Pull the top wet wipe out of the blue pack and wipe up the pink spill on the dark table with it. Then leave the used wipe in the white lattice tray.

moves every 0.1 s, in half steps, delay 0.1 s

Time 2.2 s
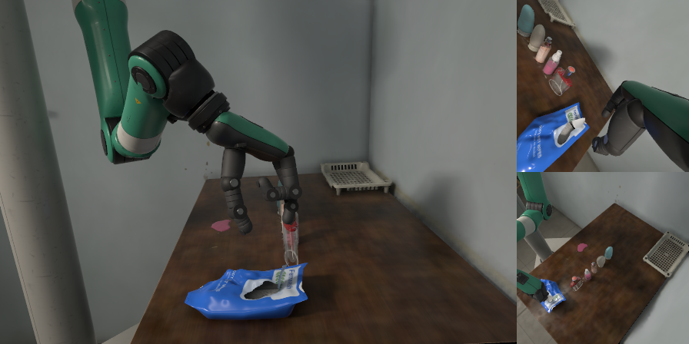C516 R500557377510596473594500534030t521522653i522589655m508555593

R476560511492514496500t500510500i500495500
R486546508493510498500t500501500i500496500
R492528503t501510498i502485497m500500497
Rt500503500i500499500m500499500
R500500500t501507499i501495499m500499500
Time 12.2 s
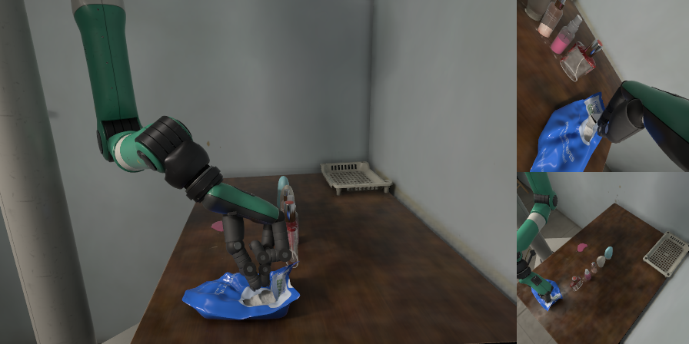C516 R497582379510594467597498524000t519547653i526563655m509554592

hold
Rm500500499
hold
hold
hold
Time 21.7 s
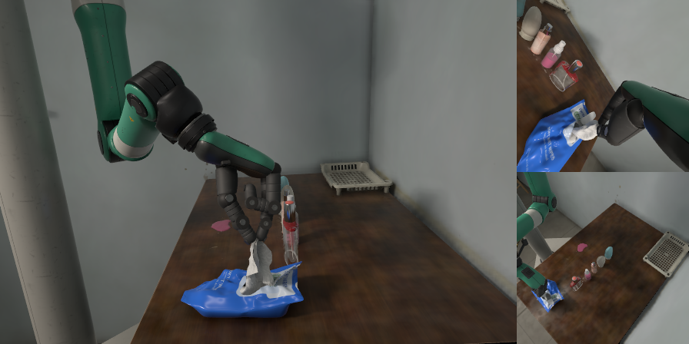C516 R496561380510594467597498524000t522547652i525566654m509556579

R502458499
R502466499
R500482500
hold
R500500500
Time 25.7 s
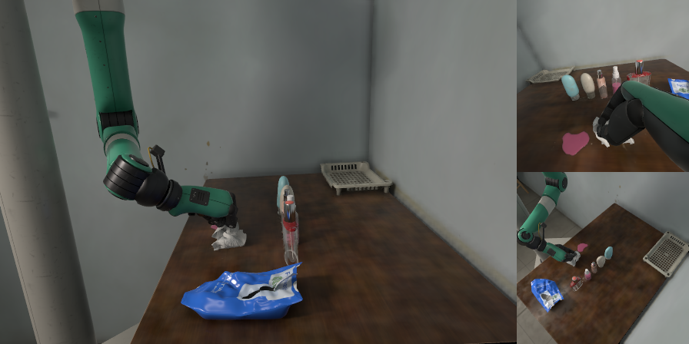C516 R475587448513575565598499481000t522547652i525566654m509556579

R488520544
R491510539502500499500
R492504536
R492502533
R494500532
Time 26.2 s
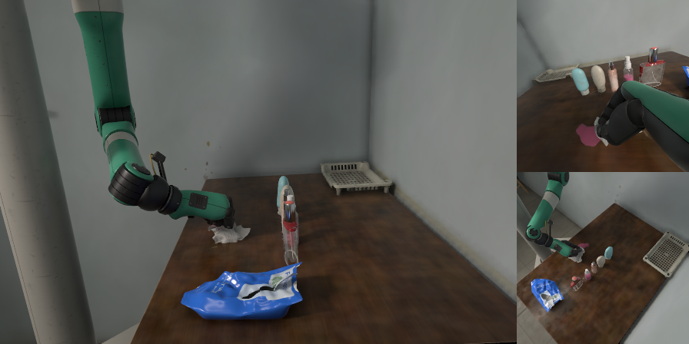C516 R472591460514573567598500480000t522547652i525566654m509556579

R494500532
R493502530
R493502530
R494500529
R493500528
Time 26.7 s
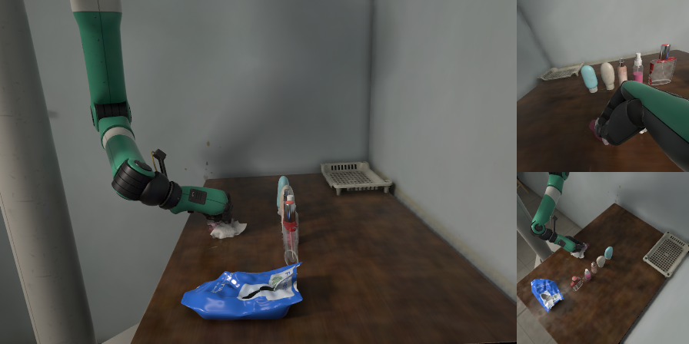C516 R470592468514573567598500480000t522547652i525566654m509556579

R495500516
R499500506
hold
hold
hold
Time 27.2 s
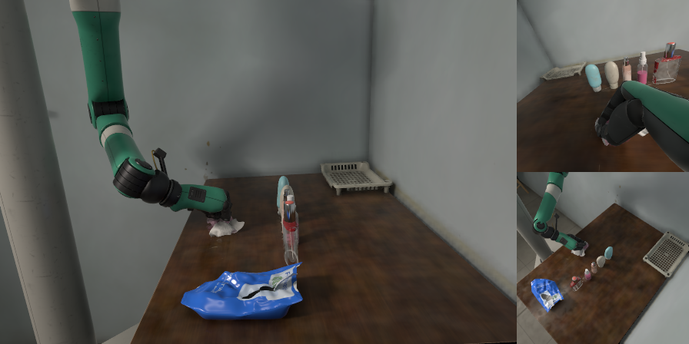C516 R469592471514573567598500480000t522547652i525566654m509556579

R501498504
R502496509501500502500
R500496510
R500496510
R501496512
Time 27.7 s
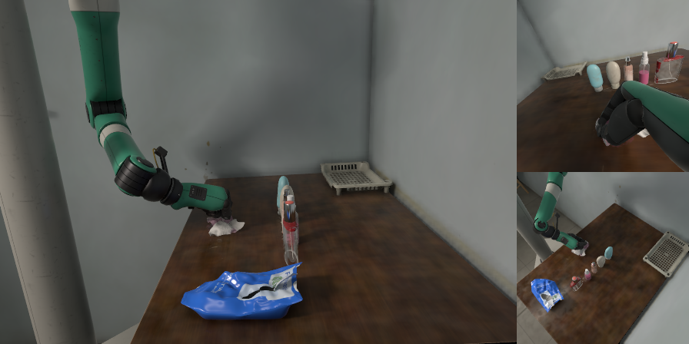C516 R469591472513573567598501480000t522547652i525566654m509556579

R501496512
R501496512
R500496510
R500496510
R501496512
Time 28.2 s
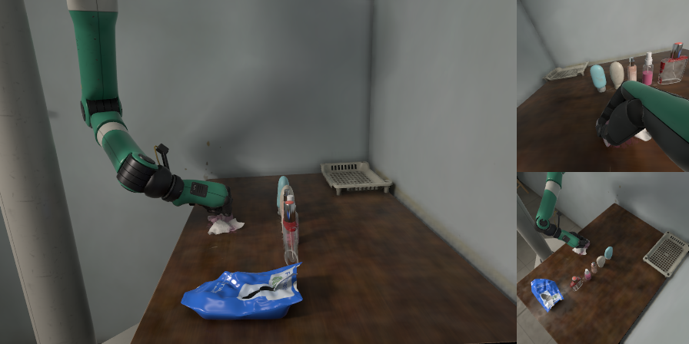C516 R470590475513573567598501480000t522547652i525566654m509556579

R503494510
R502494509
R500496510
R501496512
R501494512
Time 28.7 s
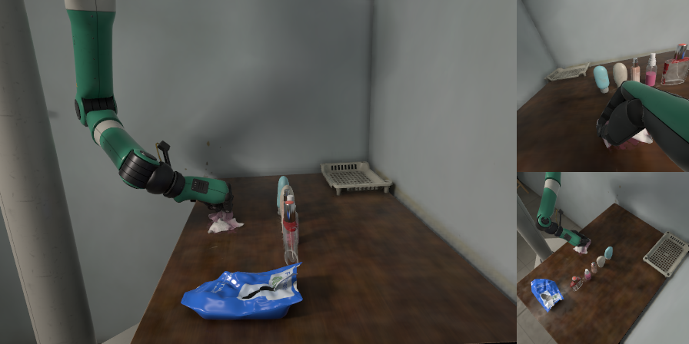C516 R470589478513573567598501480000t522547652i525566654m509556579

R500492510
R502494509
R502494509
R500494510
R500494510
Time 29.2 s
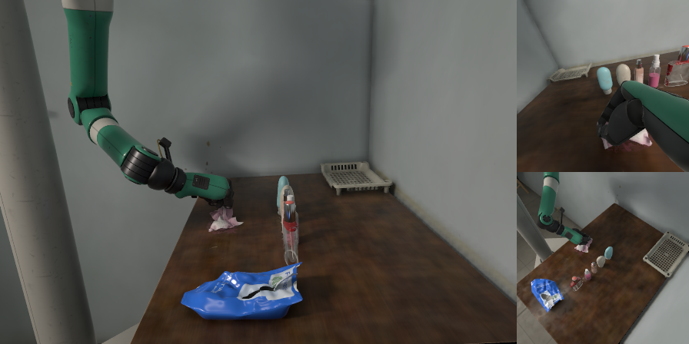C516 R470587481513573567598501480000t522547652i525566654m509556579

R500494510
R502492509
R502492509
R502494509
R502494509
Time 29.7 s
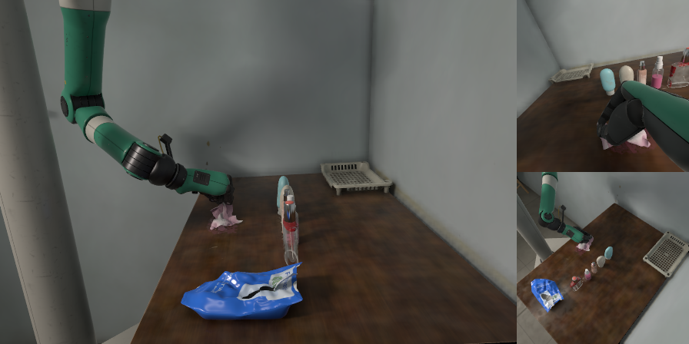C516 R470585484513573567598501480000t522547652i525566654m509556579

R502494509
R500496507
R500498503
hold
hold
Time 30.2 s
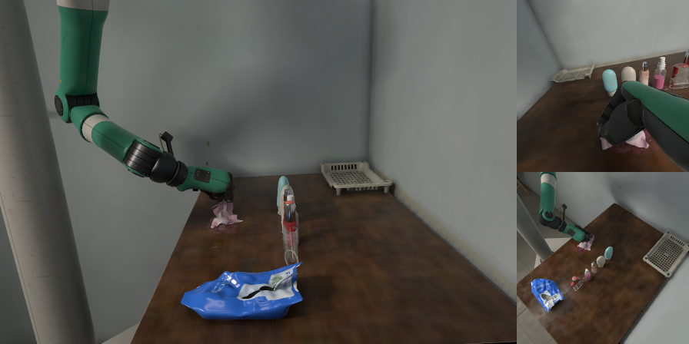C516 R471584485513573567598501480000t522547652i525566654m509556579

hold
R492508496
R486514491
R483516490
R482516489
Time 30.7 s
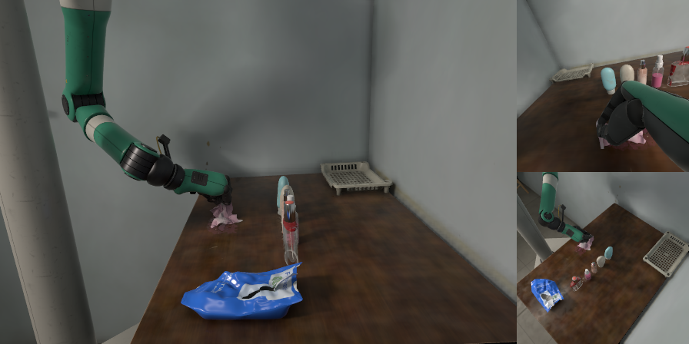C516 R469586484514573567598500480000t522547652i525566654m509556579

R483514487
R484514485
R484512485500498500500
R487510482
R487508479
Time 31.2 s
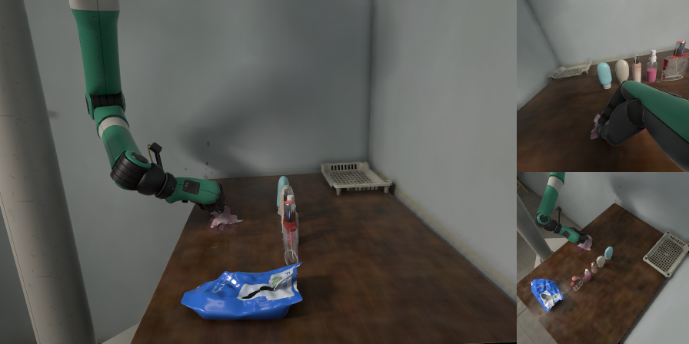C516 R464590480514573567598500480000t522547652i525566654m509556579

R489506478
R492504479
R493504478
R495504476
R497502475
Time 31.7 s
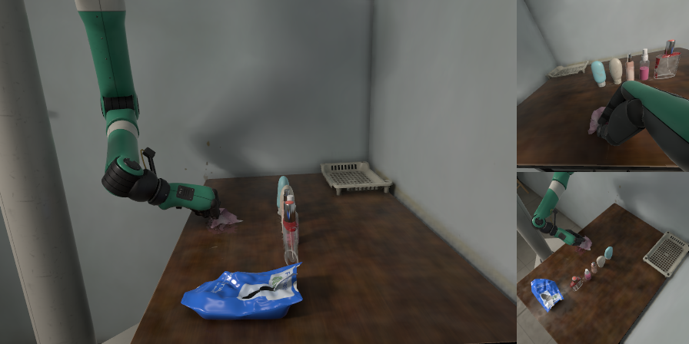C516 R461592474514573567598500480000t522547652i525566654m509556579

R499500476
R502500476
R505500476
R507500475
R508500477
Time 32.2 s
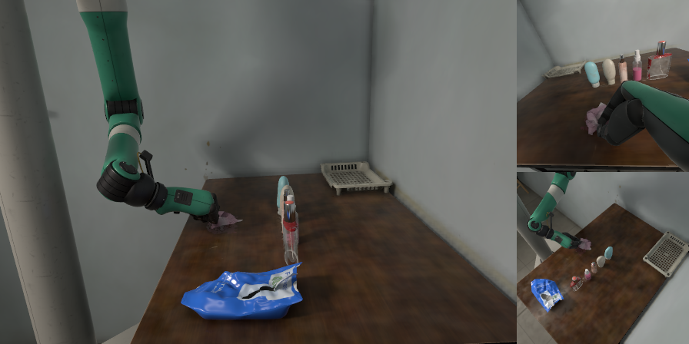C516 R462592467513573567598500480000t522547652i525566654m509556579

R509500478
R512500479
R513500481
R516498481
R516498481
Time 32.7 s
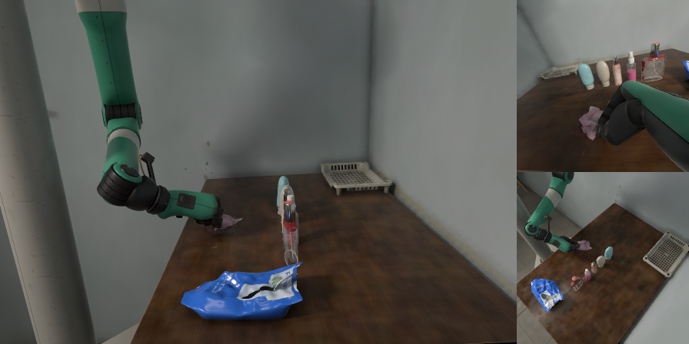C516 R465592461513573567598500480000t522547652i525566654m509556579

R517500483
R518500484
R521500487
R522500489
R521500492
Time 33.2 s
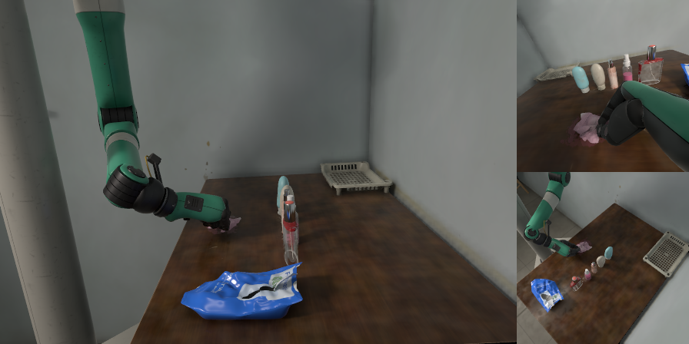C516 R470592457513573567598500481000t522547652i525566654m509556579

R522500496
R524500499
R524498502
R522498506
R520500510
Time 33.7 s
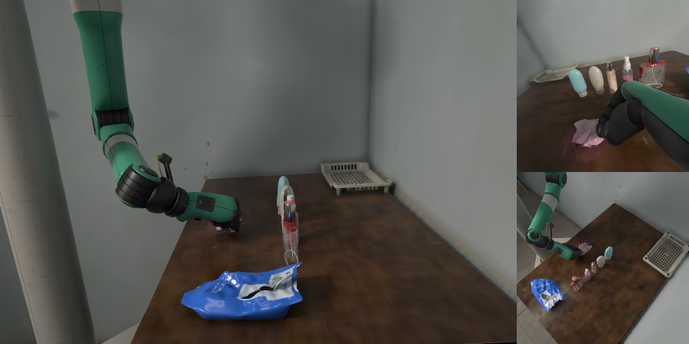C516 R476592457513573567598501481000t522547652i525566654m509556579

R516500515
R514500519
R511500522
R507500522
R504498522
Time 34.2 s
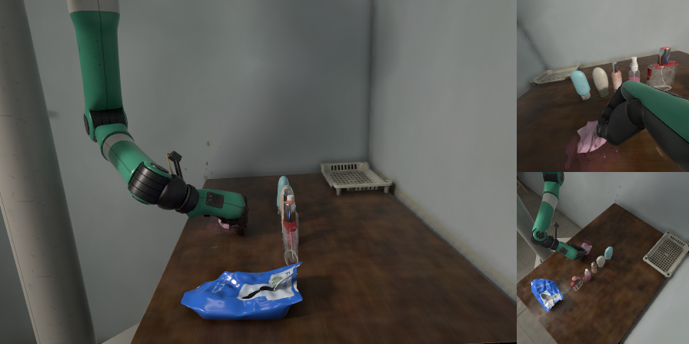C516 R481592462513573567598500481000t521547652i525566654m509556579

R501498524
R496500525499500498500
R494500522
R490500520
R487500519
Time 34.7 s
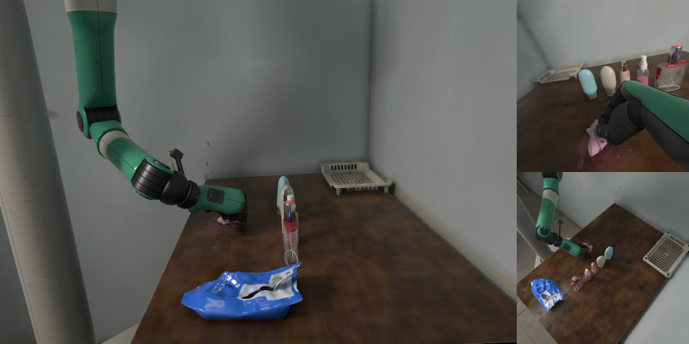C516 R480592468513573567598500481000t521547652i525566654m509556579

R484500519
R482500516
R479500513
R478500511
R478500507
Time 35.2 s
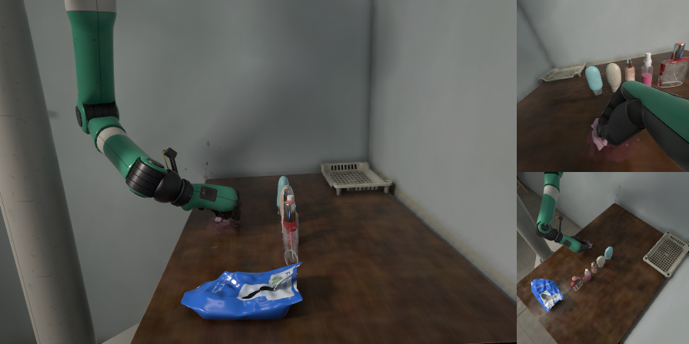C516 R475592472514573567598500480000t521547652i525566654m509556579

R477500502
R474500502
R477500502
R488500501
hold
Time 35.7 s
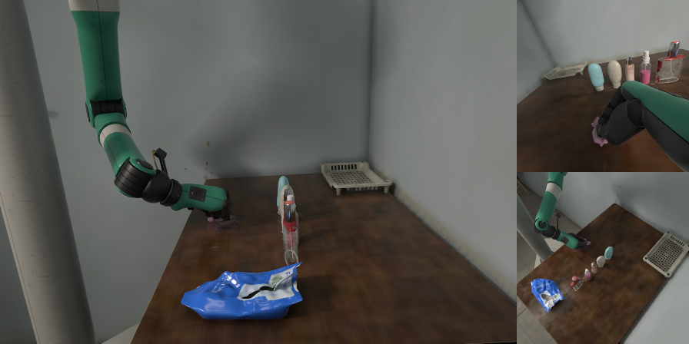C516 R469592473514573567598499480000t521547652i525566654m509556579

hold
R504500505
R510500507
R519500509
R525502504
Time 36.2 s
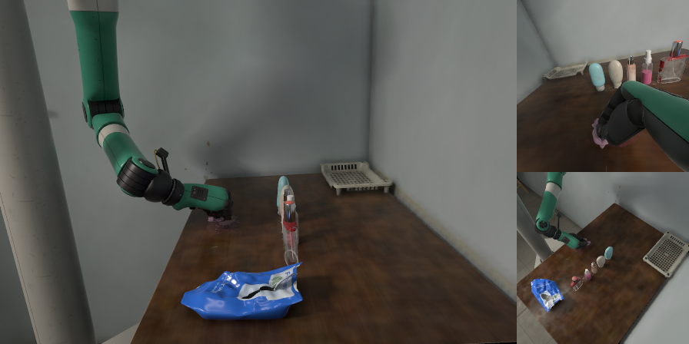C516 R470592474513573567598500481000t521547652i525566654m509556579

R528500494
R527500485
R518500477
R508500474
R498498477
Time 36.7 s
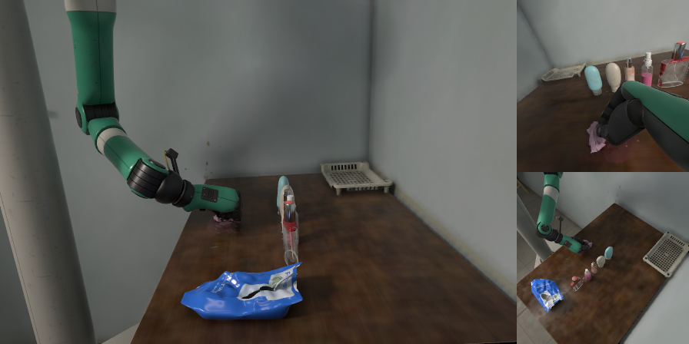C516 R476593471513573567598500481000t521547652i525566654m509556579

R490498483
R486500491
R484500499
R488500511
R495500516
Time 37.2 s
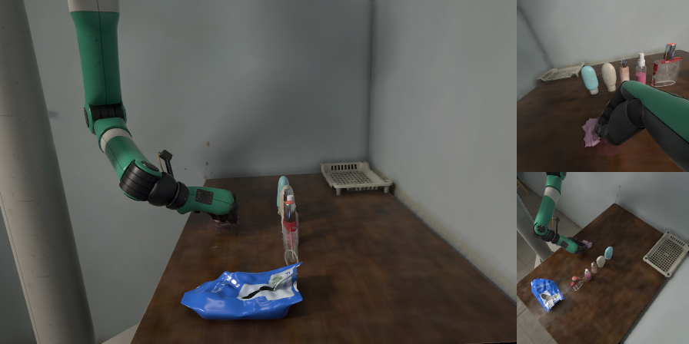C516 R473592468514573567598499480000t521547652i525566654m509556579

R504500519
R511500519
R518500511
R520500500
R519500489
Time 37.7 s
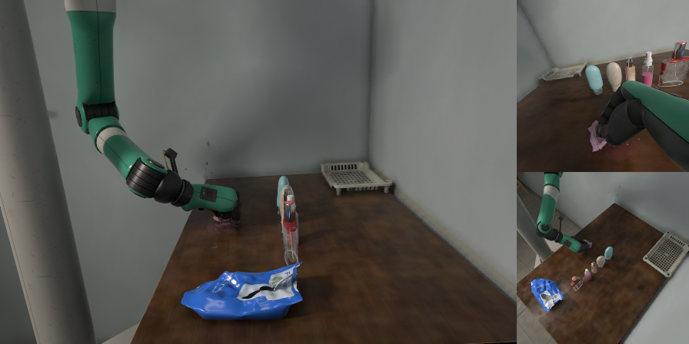C516 R476593472513573567598500481000t522547652i525566654m509556579

R516498481
R508498474
R497500470
R487500472
R479500478
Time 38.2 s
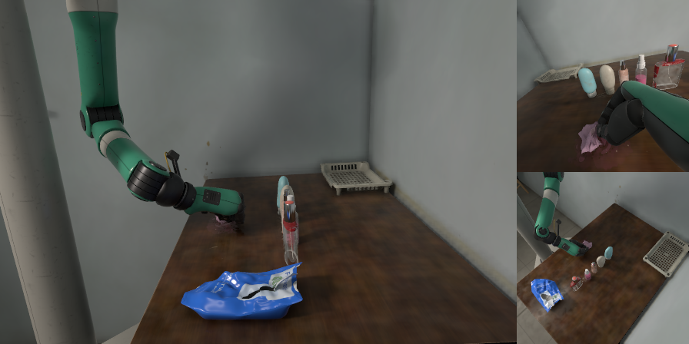C516 R478592466514573567598500480000t521547652i525566654m509556579

R475500486
R473500497
R478500507
R485500513
R495500516
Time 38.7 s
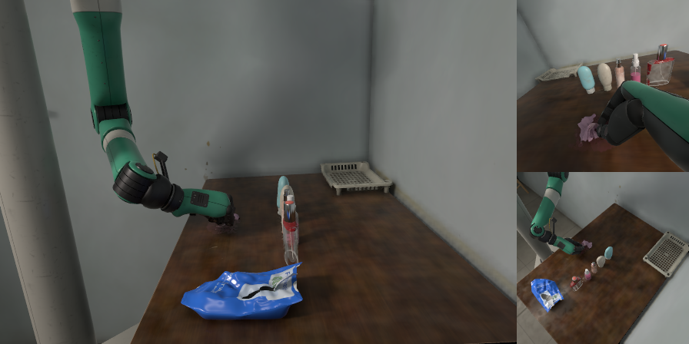C516 R471592465514573567598499480000t521547652i525566654m509556579

R505500516
R514500509
R520500500
R522500489
R519498479
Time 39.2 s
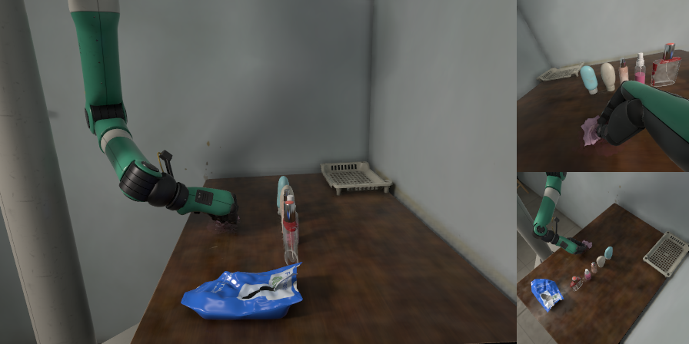C516 R474593467513573567598500481000t522547652i525566654m509556579

R509498471
R499500468
R491500472
R483500477
R478500487
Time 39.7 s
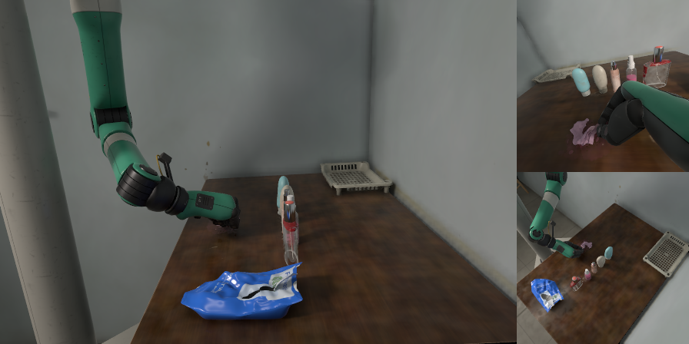C516 R475592459514573567598500480000t522547652i525566654m509556579

R476500495
R480500507
R488500514
R497500517
R505500516
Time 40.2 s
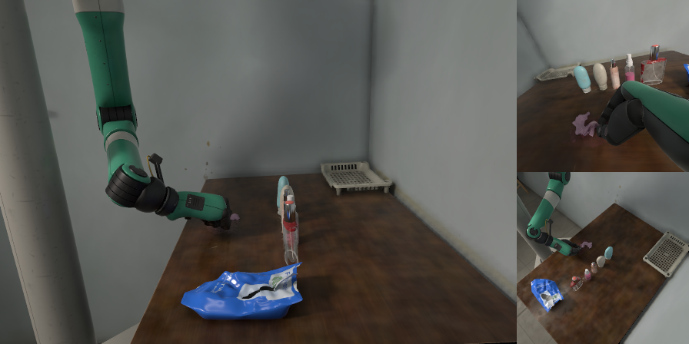C516 R470593460514573567598500480000t522547652i525566654m509556579

R512500513
R516498508
R516498498
R512500489
R504500482
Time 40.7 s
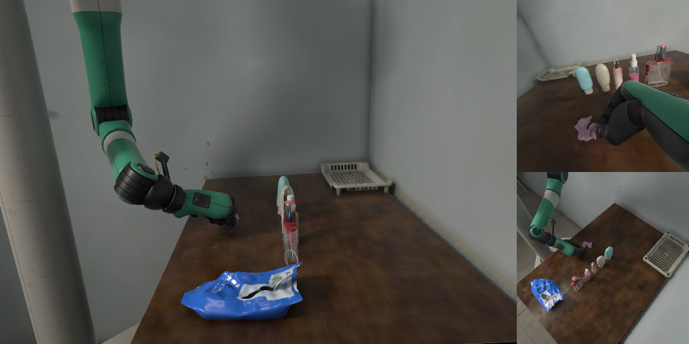C516 R474593461513573567598500481000t522547652i525566654m509556579

R495500479
R483500480
R477500485
R472500496
R469500505
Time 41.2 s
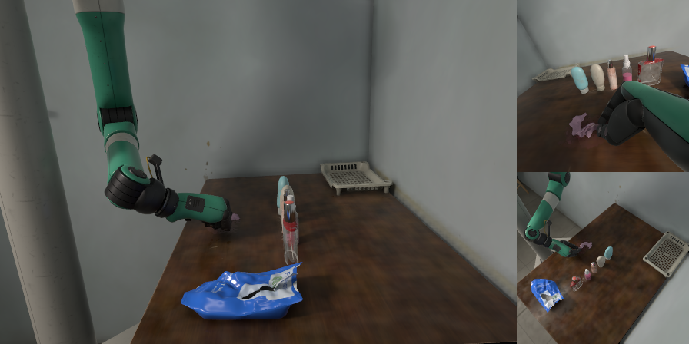C516 R470592457514573567598499480000t522547652i525566654m509556579

R473500515
R481500521
R492500526
R501500524
R509500518
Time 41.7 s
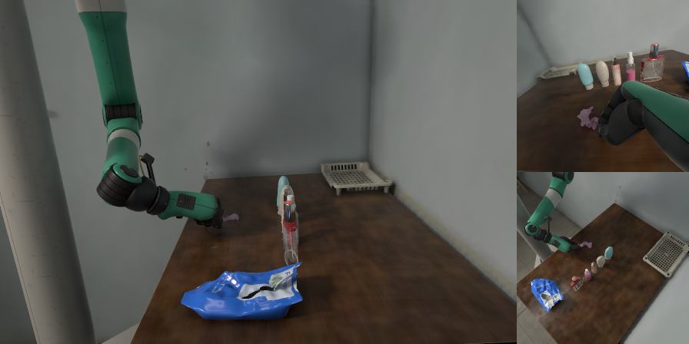C516 R465593462514573567598500480000t522547652i525566654m509556579

R516498508
R518498494
R517500483
R508500474
R499500471
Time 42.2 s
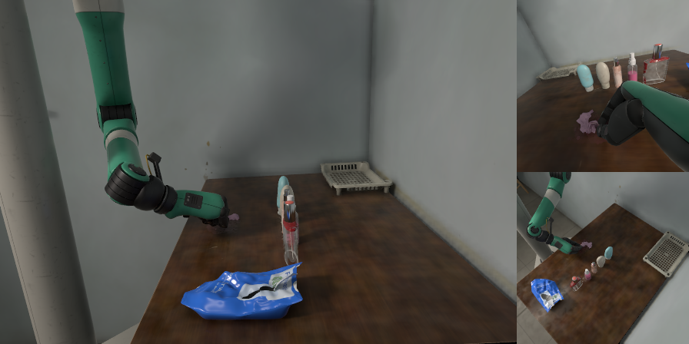C516 R469593461513573567598500481000t522547652i525566654m509556579

R489500471
R482500476
R477500485
R475500496
R480500507
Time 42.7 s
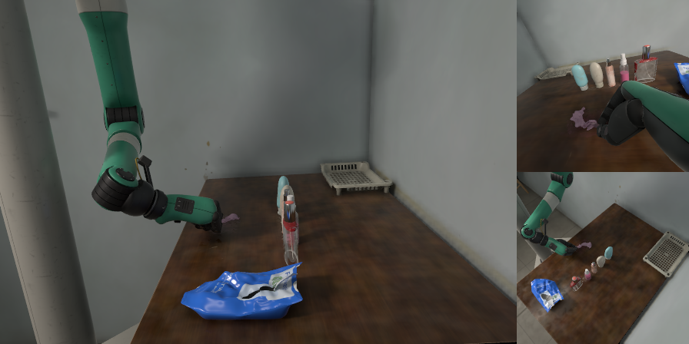C516 R464593455514573567598499480000t522547652i525566654m509556579

R487500512
hold
R498498504
hold
R500500500
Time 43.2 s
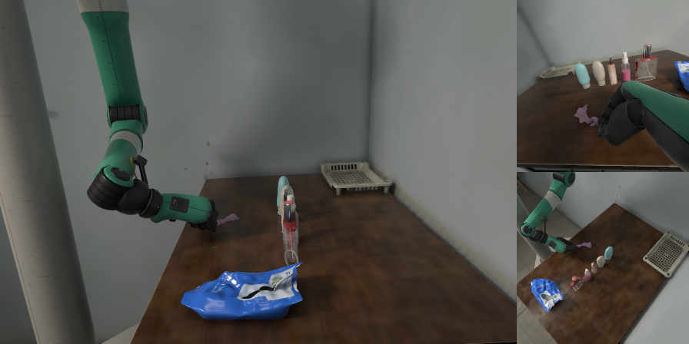C516 R462592457514573567598500480000t522547652i525566654m509556579

hold
R508500507
R515500517
R516502525
R515502531
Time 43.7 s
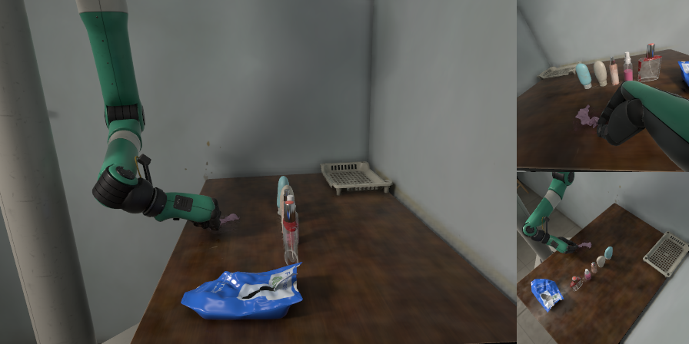C516 R464593460513573567598500481000t522547652i525566654m509556579

R509500536
R499500536t501506498i501495498
R491500532t501505499i501496499
R485500526t500502500i500499500m500500501
R479500518t500501500m500500502
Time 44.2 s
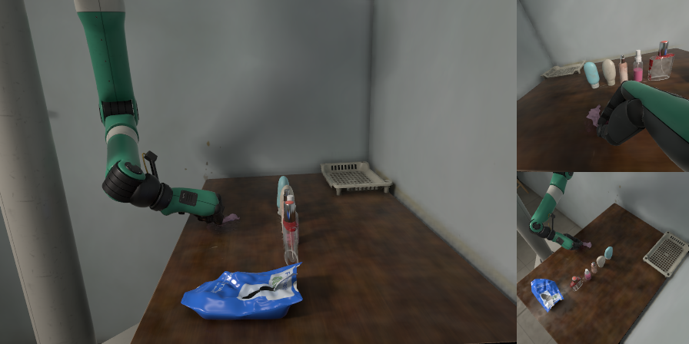C516 R464593469513573567598500480000t522547652i525566654m509556579

R477500509t500502500m500499503
R484500499i500497499m500499503
R490500493i500498499
R498500491m500500502
R507500492
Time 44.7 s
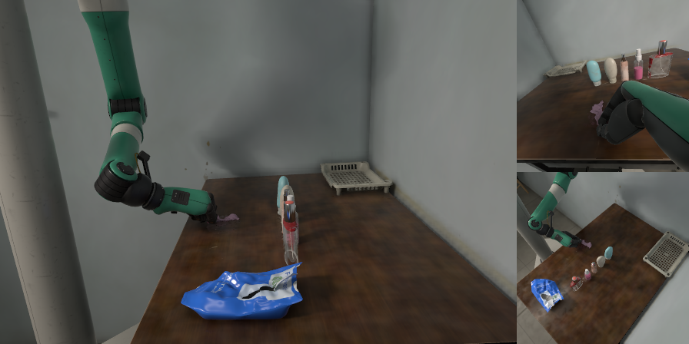C516 R460593469514573567598499480000t522547653i525566654m509555582

R516500498
R522500506i500498500
R522500516
R521500525t500503499i500497499
R514500529
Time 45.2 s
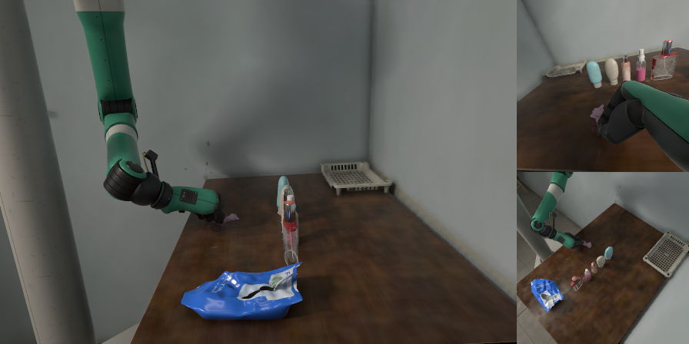C516 R464593471513573567598500481000t522547653i525566655m509555583

R508500531t500504499i500496499m500500499
R500500530t500503499i500497499
R492500523
R488500514
R488500504m500500501
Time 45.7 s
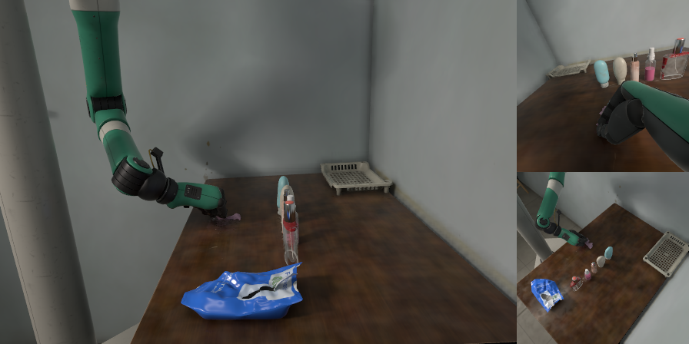C516 R465593479513573567598500481000t522548652i525566654m509555583

R492500496
R497500492
R507500490
R517500490
R525500494
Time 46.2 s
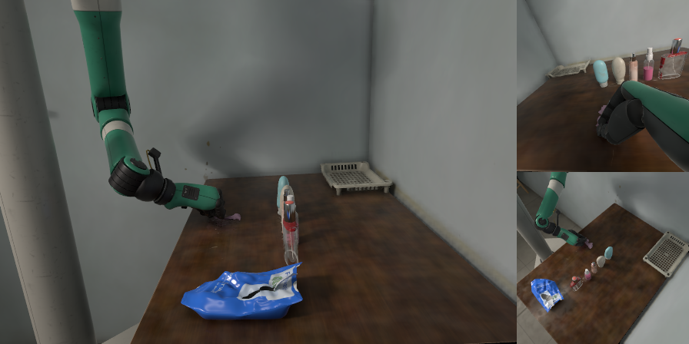C516 R465593477514573567598500480000t522548652i525566654m509555583

R530500503
R528500514
R525500521
R518500521t500504499i500496499m500500499
R510500517t500505499i501495499m500500498
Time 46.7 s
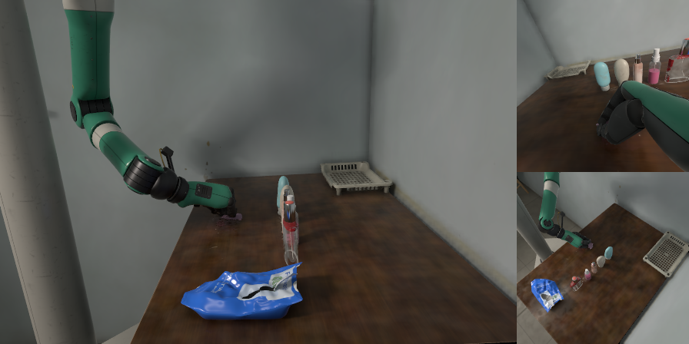C516 R472593480513573567598500481000t522548652i525566654m509555583

R498500511t500504499
R492500506t500502499i500497499
R489500498m500500501
R488500487
R492500479m500500502
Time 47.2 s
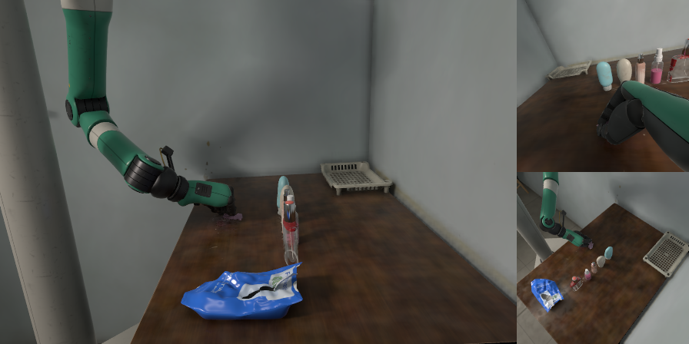C516 R471593481514573567598500480000t521548652i525566655m509555582

R499500471t500503500
R509500468
R519500471
R526500478
R529500486
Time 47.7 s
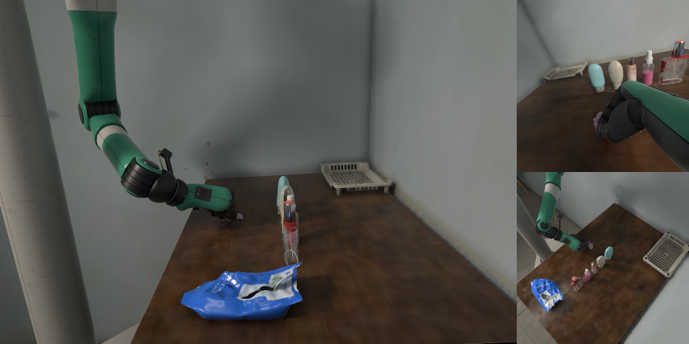C516 R473593474514573567598500480000t522548653i525565654m509555584

R526500495t500503499i501497499
R522500503t500504499i501496499m500500499
R512500506m500500498
Rt500502499i500497499m500500499
Rt500503499
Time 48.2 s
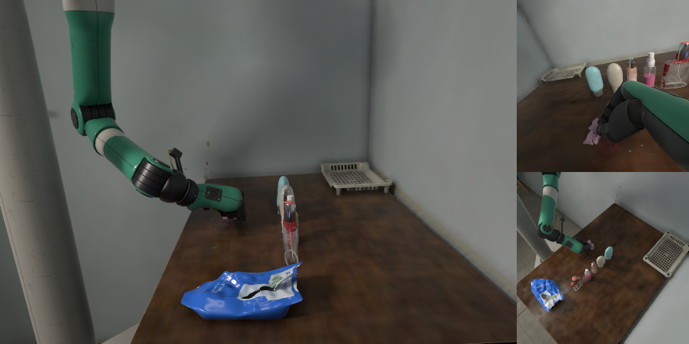C516 R478593473513573567598500481000t522548653i525565655m509555582

R500498500500500500500m500500501
R500490500
R499482498m500500501
R494472499t500504499i500496499
R490466500t501505499i501495499m500500499
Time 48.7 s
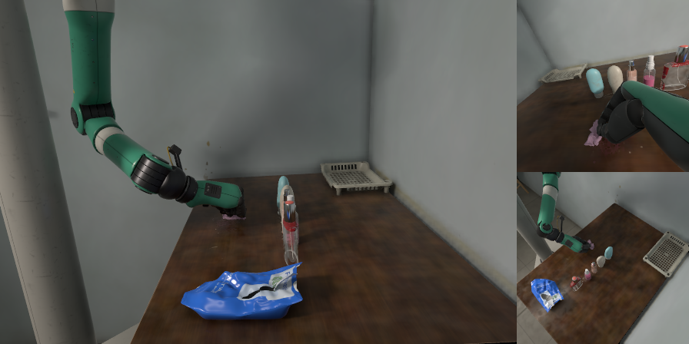C516 R478590473513573567598500481000t522548653i525565654m509555583

R484466499t501506498i501494498m500500498
R482472499t500507498i501493498m500501497
R484478499t500508498i501493498m500501497
R492486499t501508498m500501497
R497494500t500503499i500498499m500500499
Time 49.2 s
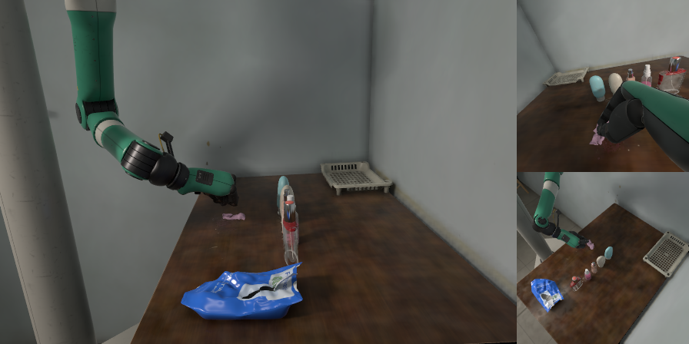C516 R474582473514573567598500480000t521549653i525564655m509556580

Rt500502499m500499502
Rm500499504
Rm500499504
Rt500502499i500499500
Rt500493502i499511503m500500502
